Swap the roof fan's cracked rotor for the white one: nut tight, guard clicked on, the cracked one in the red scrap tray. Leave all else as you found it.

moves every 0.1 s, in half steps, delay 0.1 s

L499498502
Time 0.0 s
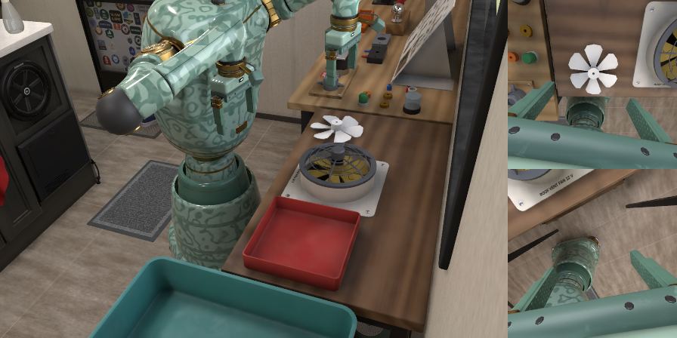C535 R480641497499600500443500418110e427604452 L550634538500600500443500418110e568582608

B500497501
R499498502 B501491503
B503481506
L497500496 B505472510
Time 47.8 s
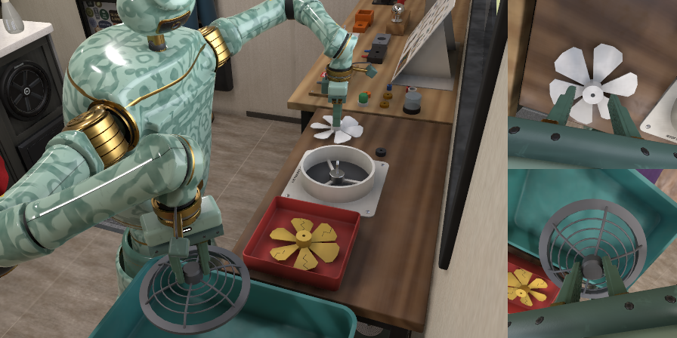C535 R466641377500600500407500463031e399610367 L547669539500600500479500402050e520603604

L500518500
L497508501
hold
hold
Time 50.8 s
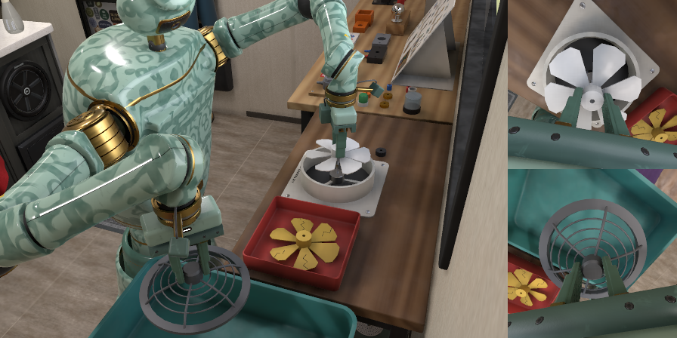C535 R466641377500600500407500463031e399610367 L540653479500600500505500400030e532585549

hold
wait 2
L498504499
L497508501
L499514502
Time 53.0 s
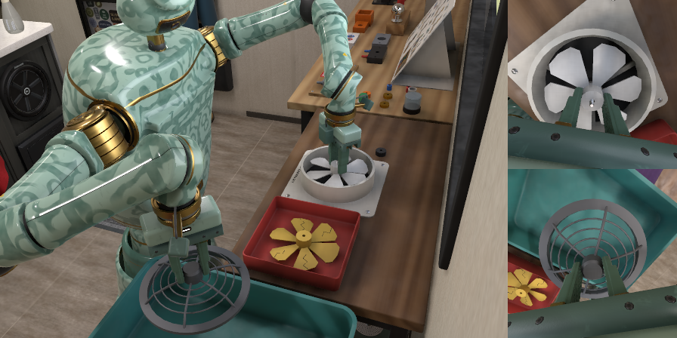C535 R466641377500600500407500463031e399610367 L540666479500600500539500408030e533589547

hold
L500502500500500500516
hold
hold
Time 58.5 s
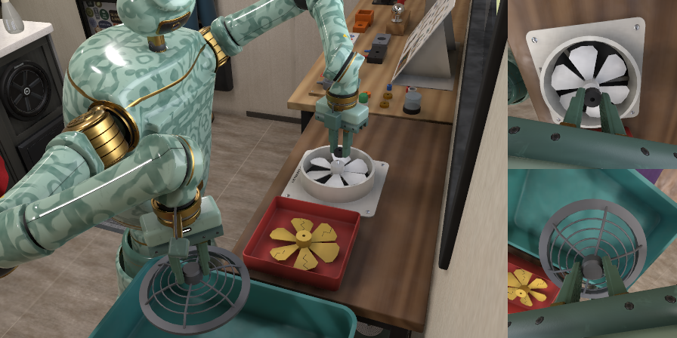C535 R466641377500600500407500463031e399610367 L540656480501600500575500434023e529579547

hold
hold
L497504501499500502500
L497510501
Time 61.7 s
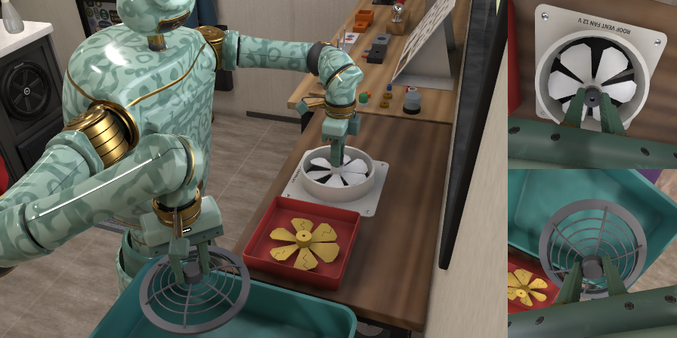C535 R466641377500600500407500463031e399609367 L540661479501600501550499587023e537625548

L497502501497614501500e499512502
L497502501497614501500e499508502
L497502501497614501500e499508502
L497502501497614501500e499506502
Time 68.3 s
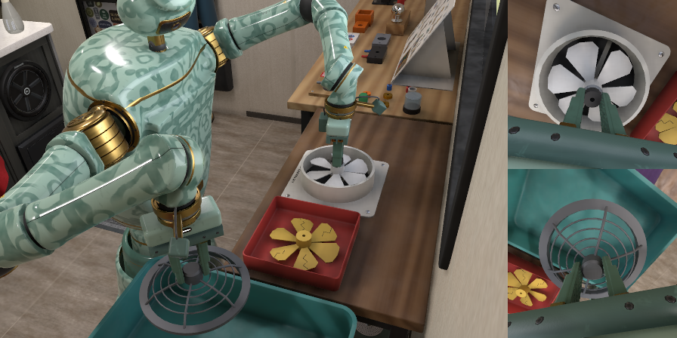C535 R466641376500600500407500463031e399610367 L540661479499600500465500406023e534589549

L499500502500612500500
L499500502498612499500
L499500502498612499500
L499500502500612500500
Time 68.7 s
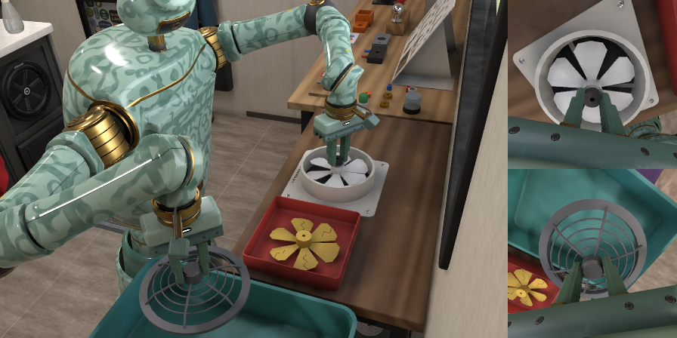C535 R466641376500600500407500463031e399610367 L540661479500600500407500462023e536598550

L499500502500612500500
L499500502498614499500
L499500502498614499500
L501500503498612499500
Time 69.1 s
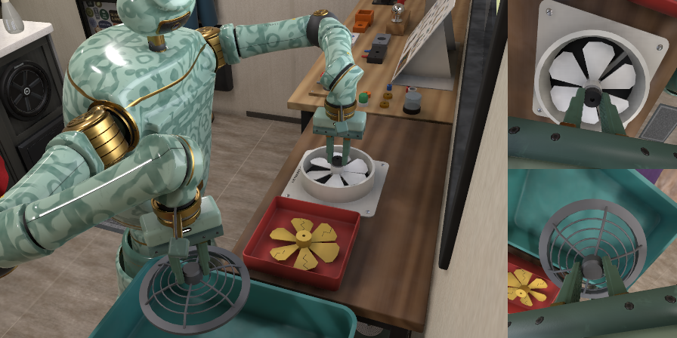C535 R466641376500600500407500463031e399610367 L540661479500600501410500544023e538606551

L501500503498612499500
L501500503498612499500
L502500501498612499500
L502500501498612499500
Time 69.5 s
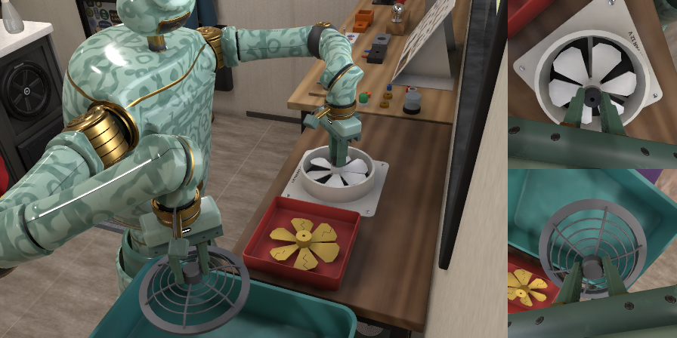C535 R466641376500600500407500463031e399610367 L540661479500600501472499596023e538614550

L502500501498612499500e498546495
L502500501498612499500
L502500501498612499500
L502500501498612499500
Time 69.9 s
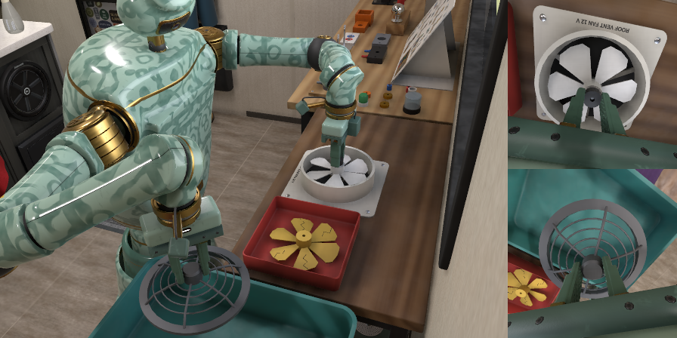C535 R466641377500600500407500463031e399610367 L540661479500600501552499585023e538622549

L502500501497612501500
L502500501497612501500e496520498
L502500501497614501500e499504502
L502500501497612501500
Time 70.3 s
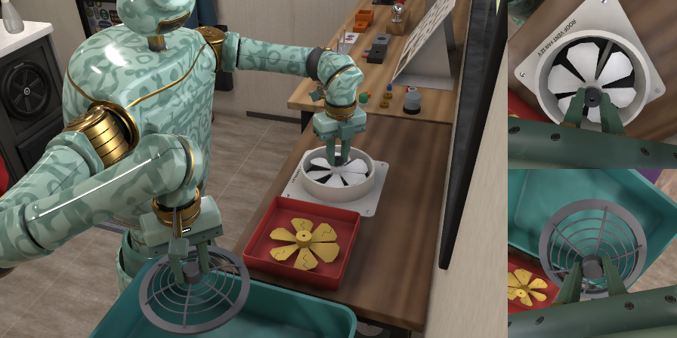C535 R466641377500600500407500463031e399610367 L540661479500600501598500519023e537628547

L502500501498612499500
L502500501498608499500
L502500501497590501500
L502500501497568501500
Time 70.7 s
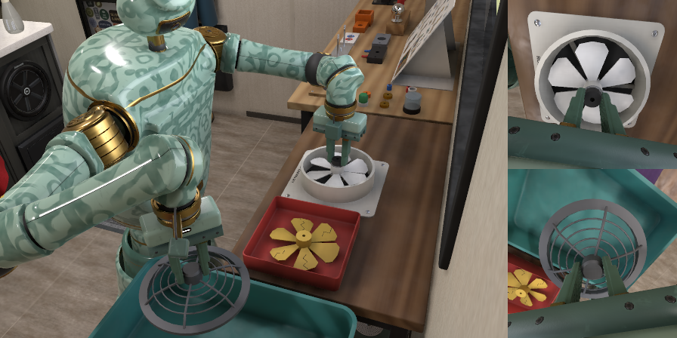C535 R466641376500600500407500463031e399610367 L540661479500600500581500441023e536632546

L502500501498538499500
hold
hold
L502500501500500500515
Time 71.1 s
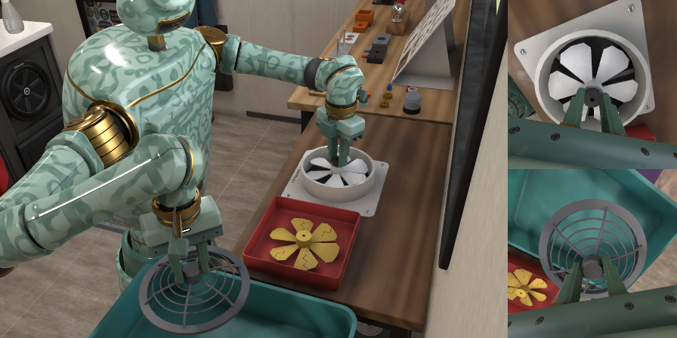C535 R466641377500600500407500463031e399610367 L540661479500600500558500418023e535635545

hold
hold
L496498500498498499500
L496498500498494499500
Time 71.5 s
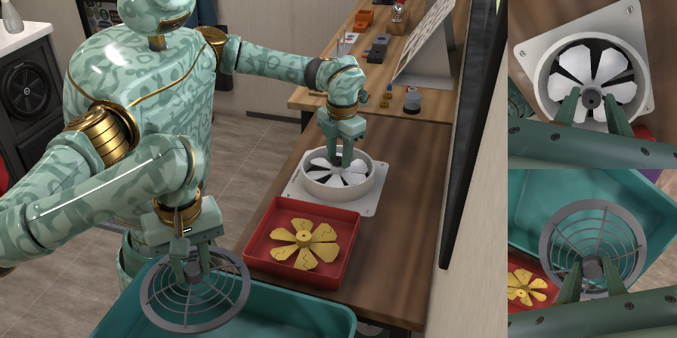C535 R466641377500600500407500463031e399610367 L541661479499600500557501418038e535635545

L497498501500474500500
L500498500500450500500
L500498500500422500500
L499500502500400500500
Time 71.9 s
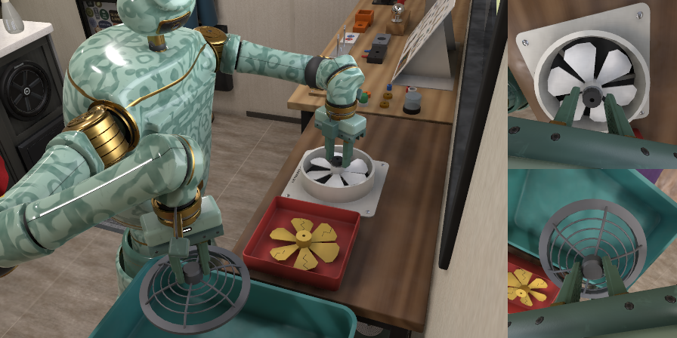C535 R466641377500600500407500463031e399610367 L540661479500600500577500436038e536631546

L499498502500390500500
L497498501499388502500e506464510
L498498499499388502500
L500500500500388500500
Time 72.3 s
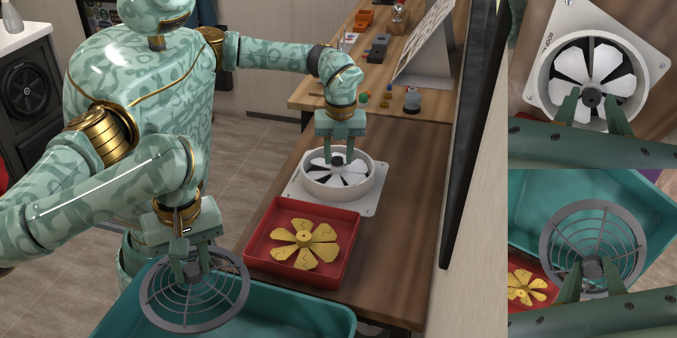C535 R466641377500600500407500463031e399610367 L540661479500600500600500502038e538625549

L502498501502388501500
L499498502499388502500
L497498501500388500500
L497498501500388500500
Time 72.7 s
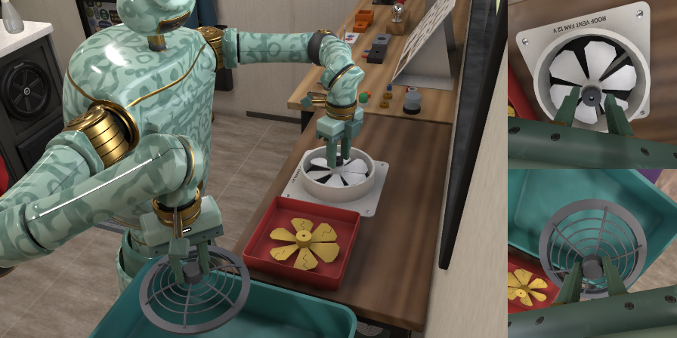C535 R466641377500600500407500463031e399610367 L540661479500600500566500575038e538617550

L500498500500388500500e499468502
L499498502499388502500
L499500502499388502500
L499498502500388500500
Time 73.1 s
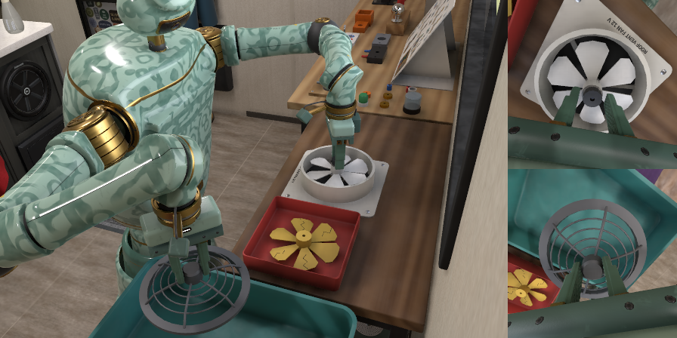C535 R466641377500600500407500463031e399610367 L540661479500600500489500599038e538609551

L498498499502388501500
L498498499502388501500
L500498500500388500500
L499498502500388500500
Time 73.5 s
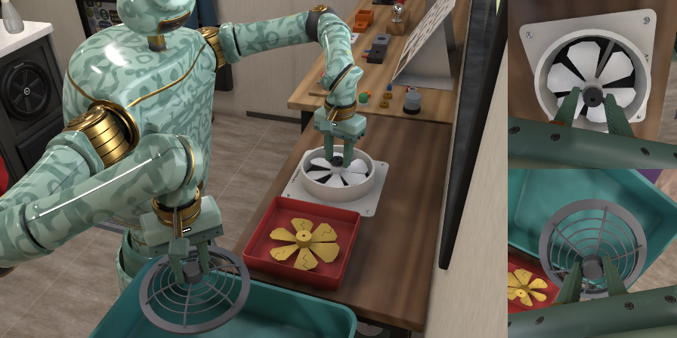C535 R466641377500600500407500463031e399610367 L540661479500600501419500558038e537601550

L497498501499388502500
L497498501500388500500
L499498502500388500500
L497500501500388500500
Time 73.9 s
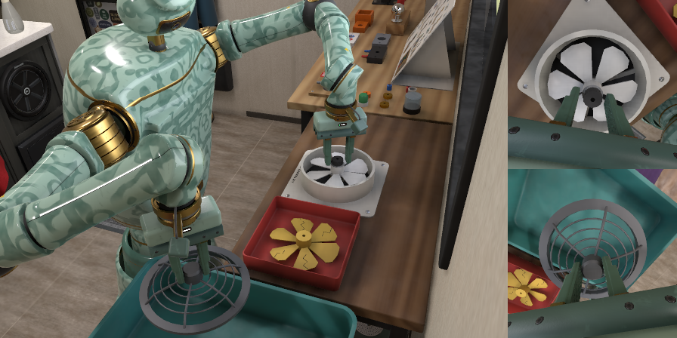C535 R466641377500600500407500463031e399610367 L540661479500600501405500469038e534591549

L500500500500388500500
L500498500500388500500
L500498500497388501500
L497498501497388501500e487474494
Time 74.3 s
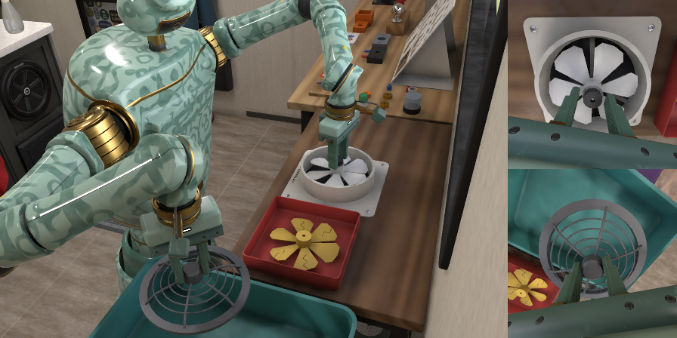C535 R466641377500600500407500463031e399610367 L540661479500600501450501413038e532585547

L497498501500388500500e495490497
L500498500500392500500e500500500
L500500500500410500500
L499498502500434500500e495490497
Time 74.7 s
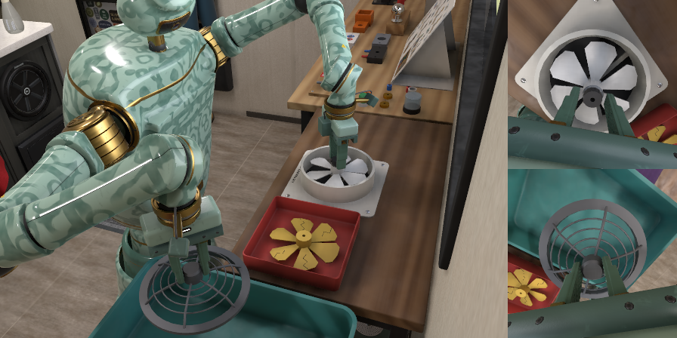C535 R466641377500600500407500463031e399610367 L540661479500600500530500405038e530581546

L497498501500464500500
hold
L500500500500498500500
hold
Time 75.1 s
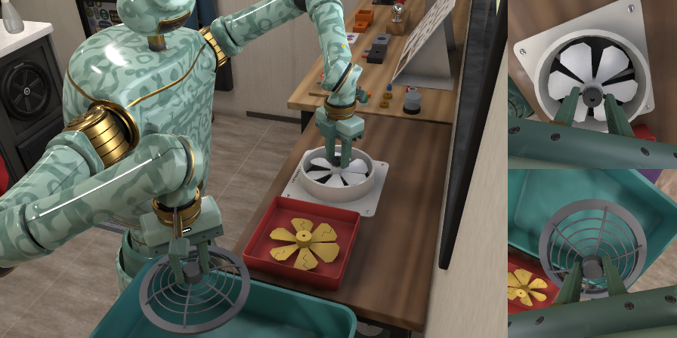C535 R466641377500600500407500463031e399610367 L540661479500600500558500419038e529580545

L499498502500500500462
hold
hold
hold
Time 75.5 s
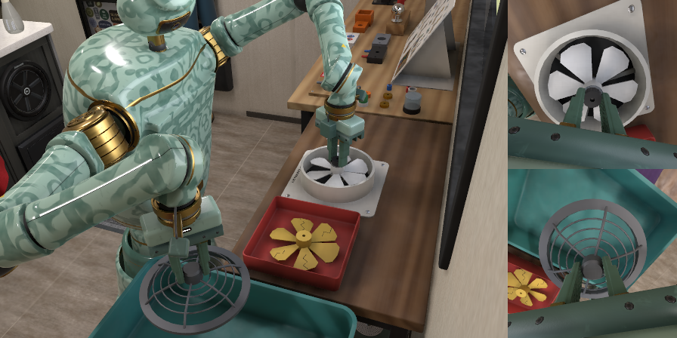C535 R466641377500600500407500463031e399610367 L540661479500600500558500419023e529580545

L500498500500508500500
L500500500500544500500
L500500500498584499500
L499500502500606500500
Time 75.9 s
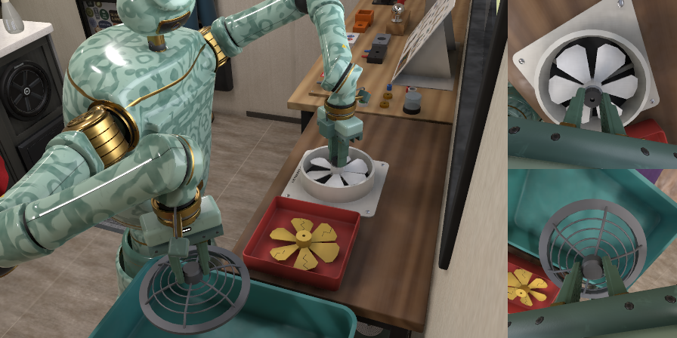C535 R466641377500600500407500463031e399610367 L540661479500600500539500408023e530581546

L499500502500612500500
L499500502500612500500
L499500502500612500500
L499500502500612500500
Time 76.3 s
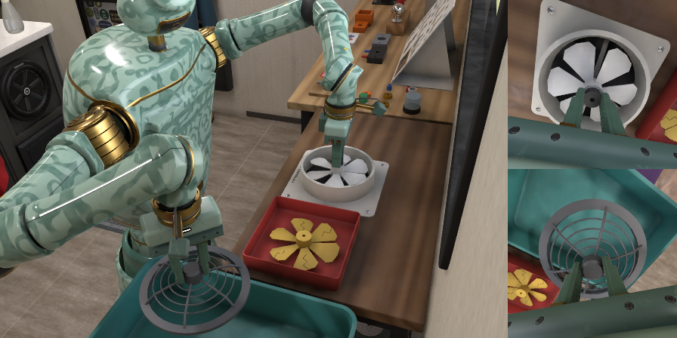C535 R466641376500600500407500463031e399610367 L540661479500600500459500409023e534590549

L499500502500612500500
L499500502500612500500
L499500502500612500500
L499500502498612499500
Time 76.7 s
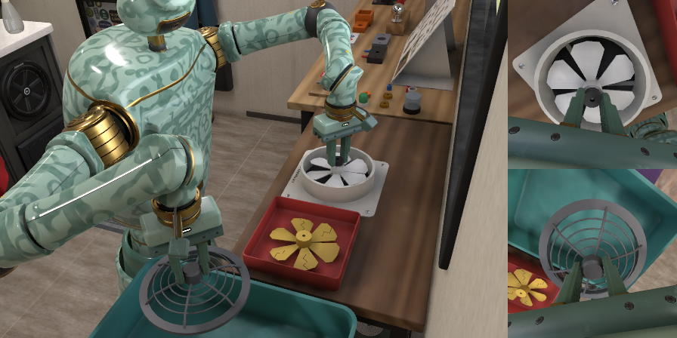C535 R466641376500600500407500463031e399610367 L540661479500600501402500479023e537601550

L499500502498612499500
L499500502500612500500
L499500502500612500500
L499500502498612499500
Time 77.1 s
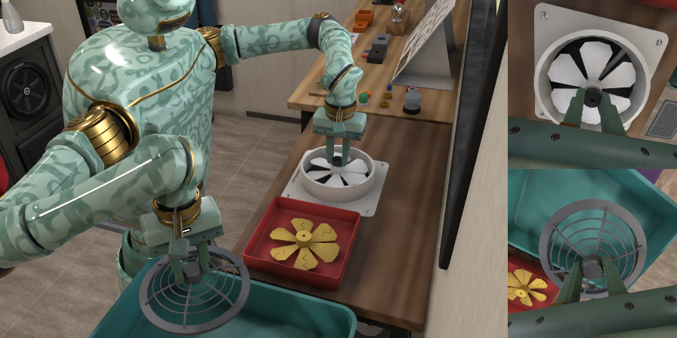C535 R466641376500600500407500463031e399610367 L540661479500600501413500549023e538607551

L499500502498612499500
L501500503500612500500
L501500503498612499500
L502500501498614499500
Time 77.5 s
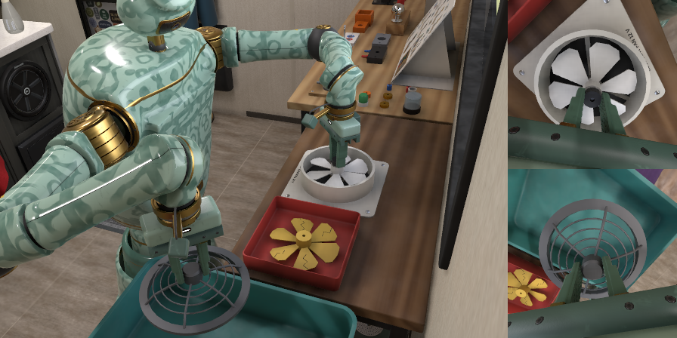C535 R466641376500600500407500463031e399610367 L540662479500600501478500598023e538614550

L502500501498614499500
L502500501498612499500
L502500501498612499500
L502500501498612499500e494544490
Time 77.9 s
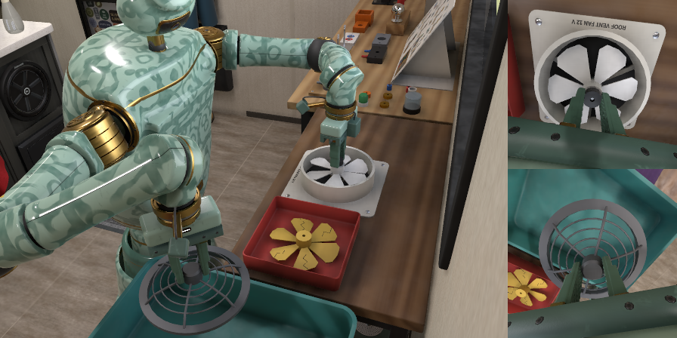C535 R466641376500600500407500463031e399610367 L540662479500600500558500582023e538622549

L502500501498612499500
L502500501498612499500e497518496
L502500501498612499500e501500503
L502500501498612499500
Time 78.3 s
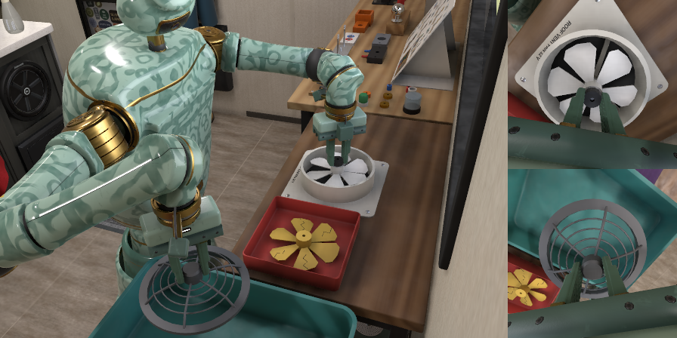C535 R466641377500600500407500463031e399610367 L540662479500600500599500512023e537629547

L501500503497612501500
L501500503497610501500
L502500501498600499500
L502500501498564499500
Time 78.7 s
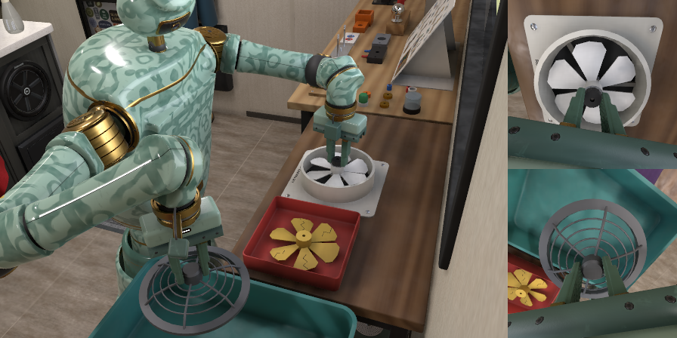C535 R466641376500600500407500463031e399610367 L540662479500600500577500436023e536632546

hold
L500500500500508500500
hold
R503498504 L499500502500504500526
R513500520500496500500
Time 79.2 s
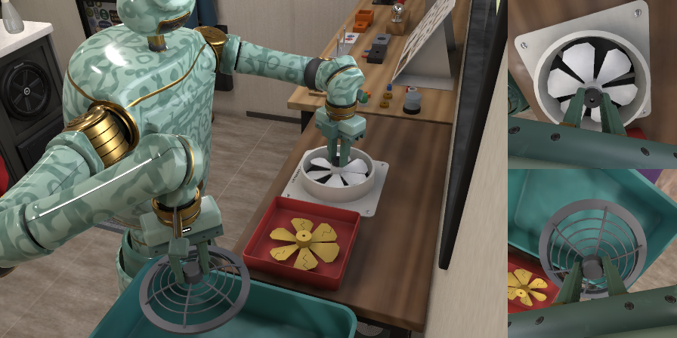C535 R466641377500600500407500463031e399610367 L540662479500600499565500424024e535635545

R527500540500492500500 L499496502
R542498563500486500500 L499476502
R556498581501484498500 L499456506500500500500
R561498588501482498500 L505442527500492500500
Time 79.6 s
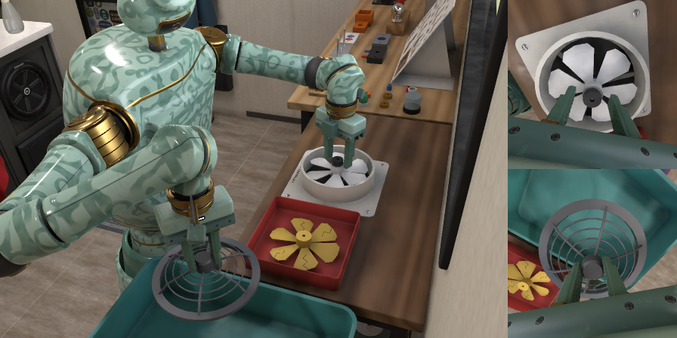C535 R472641384499600500409499458031e406608366 L540660479500600499564500423050e536633545

R562500591501480498500 L510440552500482500500
R563500594501480498500 L515454579500474500500
R563500594500482500500 L519472594500468500540
R562498591500482500500 L521482602502466501540
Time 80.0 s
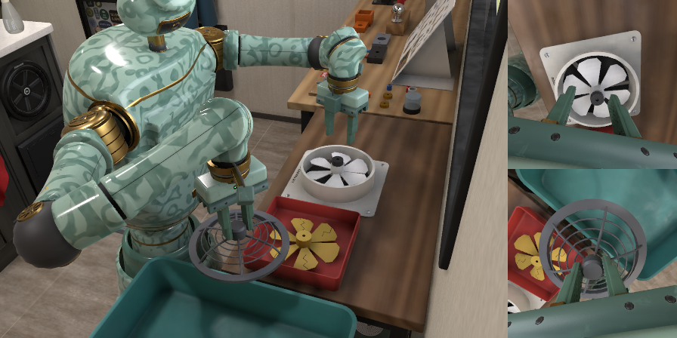C535 R485641403500600499416500445031e426605367 L543649490500600499572499431050e538622556

R563498589501480498500 L523484603502466501540
R563498589501480498500 L521484602502466501520
R562500591501482498500 L521484602500466500500e471476595
R562500591501482498500 L521486602499466502500
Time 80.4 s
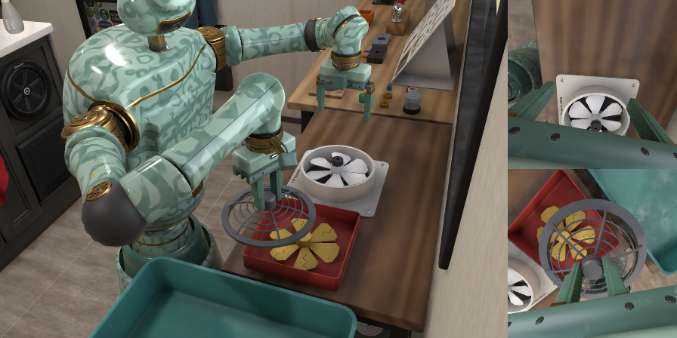C535 R499641422500600499425499434031e448602374 L547645511500600500587500451110e536617577

R562500591502482501500 L521484602500466500500
R563500589500480500500 L521484602502466501500
R563498589501480498500 L521484597502466501500
R563498589501482498500 L518488580500472500500
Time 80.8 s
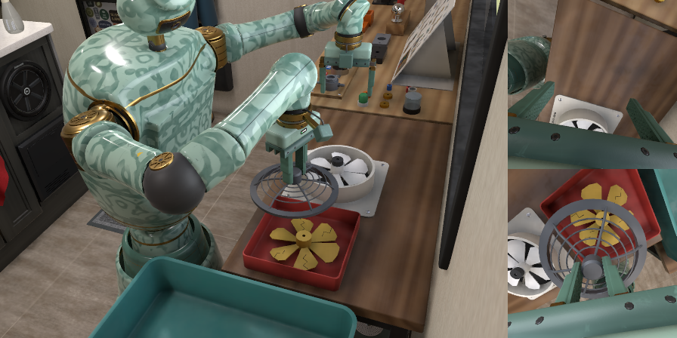C535 R513641441499600499435499424031e467600388 L552642533500600499597500475110e528613595

R563500589501482498500 L511492559500480500500
R563500589501482498500e560498592 L505494531
R563498589501480498500e552500594
R560502585501482498500 L500498500
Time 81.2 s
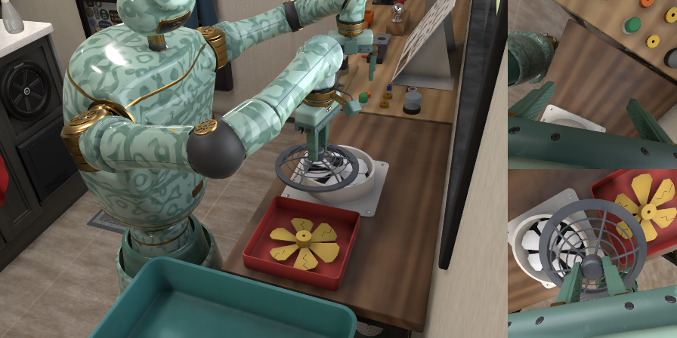C535 R527642460499600500445499416031e480598406 L555640546500600499600500490110e522612604

R557506579501484498500
R542514556501488498500
R524518532499492497500
R510512512
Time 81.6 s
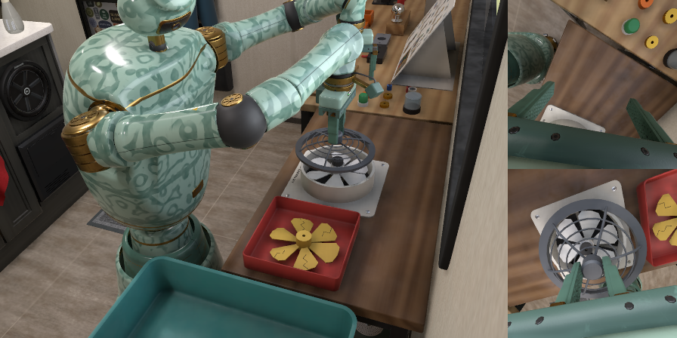C535 R538643476499600500456500410031e488598425 L555640546500600499599500490110e522612604

hold
hold
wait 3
R499498497
hold
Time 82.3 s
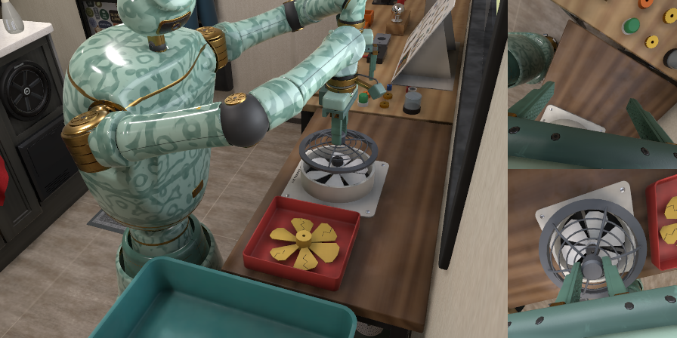C535 R540645477500600500457500410031e489599427 L555640546500600499599500490110e522612604

hold
R497500501
hold
R498500499
R498508499
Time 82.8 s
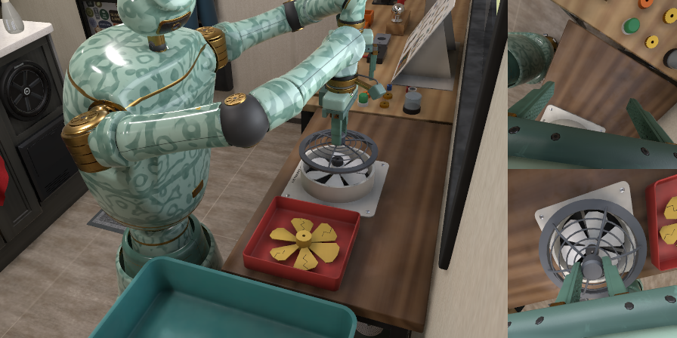C535 R539645477500600500457500410031e489599427 L555640546500600499599500490110e522612604

R497518501
R499528502
R499534502
R499530502
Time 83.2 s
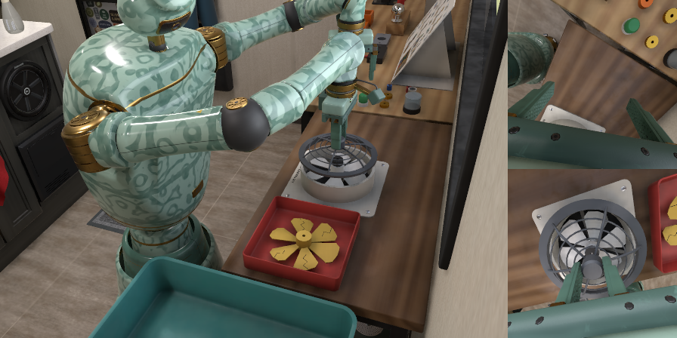C535 R539649477500600499457500410031e489601426 L555640546500600499599500490110e522612604

R497522501
R499518502
R500518500
R498518499
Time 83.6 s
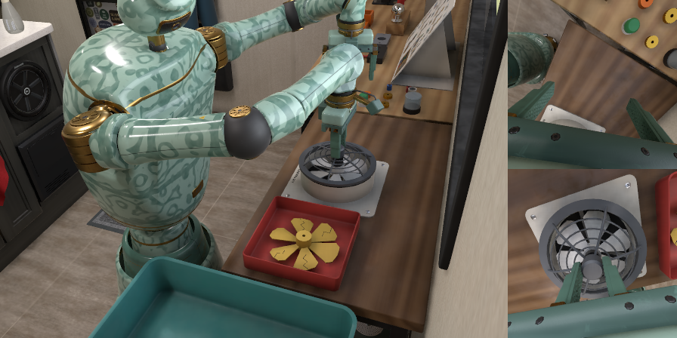C535 R539655478500600499457500410031e490605426 L555640546500600499599500490110e522612604

R498524499500500500500
R498528499
R497530501
R497530501
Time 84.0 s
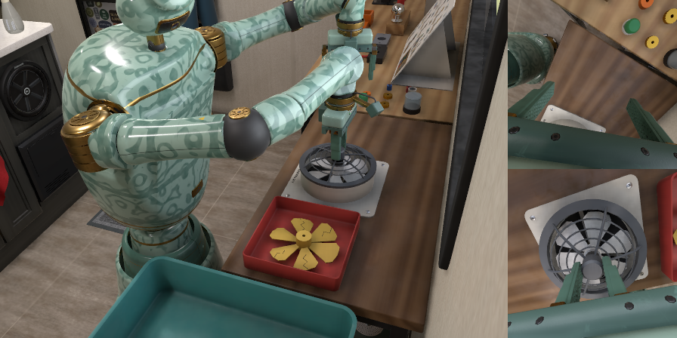C535 R539656477501600500457500410031e490605426 L555640546500600499599500490110e522612604

hold
R497526501
R497520501
R497512501
R497502501e499510497
R497496501
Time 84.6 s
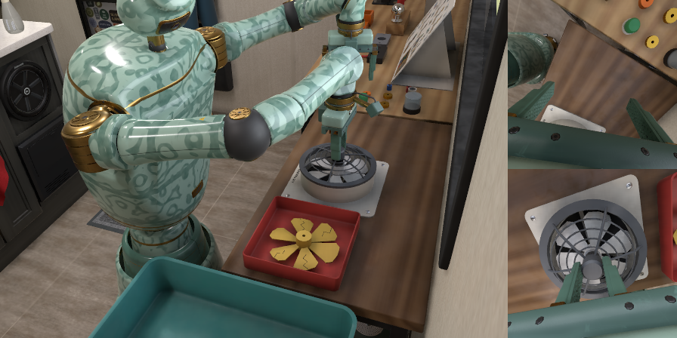C535 R539656477501600500457500410031e490605425 L555640546500600499599500490110e522612604

R497492501
hold
hold
R497492501499500502539
hold
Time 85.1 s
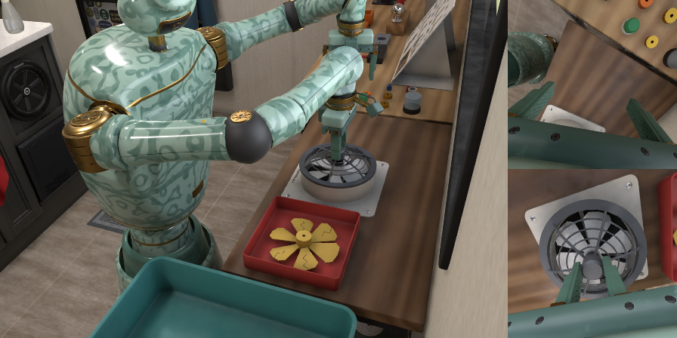C535 R539656477501600500457500410031e490606425 L555640546500600499599500490110e522612604

hold
hold
R498488499502500501500
R496468498
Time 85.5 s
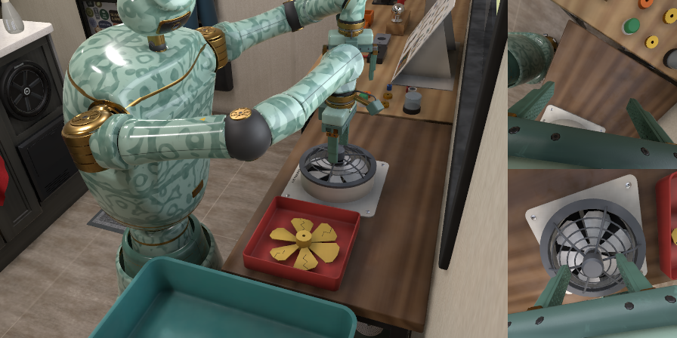C535 R539654478500600500457500410070e490606426 L555640546500600499599500490110e522612604

R487448491500502500500
R469434481500506500500
R451434465500512500540
R433450451500516500500
